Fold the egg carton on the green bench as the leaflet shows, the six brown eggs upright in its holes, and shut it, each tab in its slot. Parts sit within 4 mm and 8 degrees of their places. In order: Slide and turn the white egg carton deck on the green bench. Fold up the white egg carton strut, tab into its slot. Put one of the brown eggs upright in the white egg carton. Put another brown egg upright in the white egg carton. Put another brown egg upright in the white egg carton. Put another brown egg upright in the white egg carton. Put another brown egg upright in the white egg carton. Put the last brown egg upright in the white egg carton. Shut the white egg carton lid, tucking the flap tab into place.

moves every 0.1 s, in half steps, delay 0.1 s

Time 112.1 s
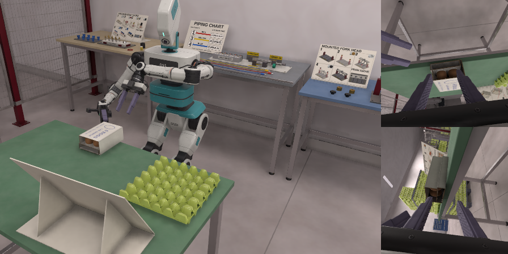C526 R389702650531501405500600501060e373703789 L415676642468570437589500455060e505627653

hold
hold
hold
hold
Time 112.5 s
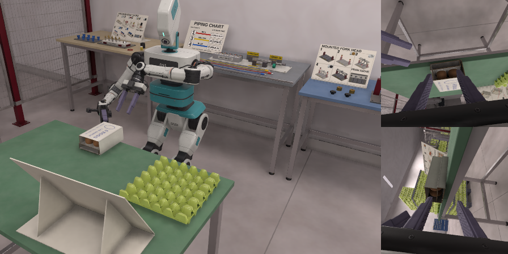C526 R389702650531501405500600502060e373703789 L415676642468570437589500455060e505627653

hold
hold
hold
hold
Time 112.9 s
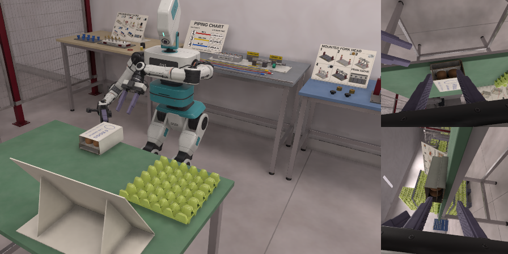C526 R389702650531501405500600502060e373703789 L415676642468570437589500455060e505627653

done
